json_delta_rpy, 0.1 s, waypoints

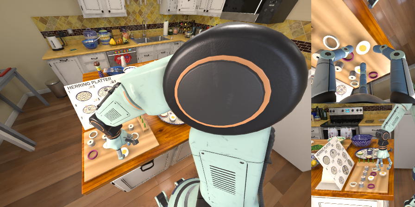R 320 218 82, -1 -1 -100, -30 95 -1, 56, tips 0 -35 147, 31 18 147, -31 18 147. Base. Camera 45 172 616, 64 -33 -70, -47 -89 0

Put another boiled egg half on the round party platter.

{"arm": {"position": {"x": -0.5, "y": 2.5, "z": -3.9}, "rotation": {"roll": 0.3, "pitch": 0.0, "yaw": 0.5}, "thumb": {"thumb_x": 0.0, "thumb_y": -0.7, "thumb_z": 0.0}, "index": {"index_x": -0.8, "index_y": 0.2, "index_z": 0.0}, "middle": {"middle_x": -0.6, "middle_y": 0.4, "middle_z": 0.0}}, "base": {"forward": 0.1, "left": 0.2, "turn_left": 0.0}}
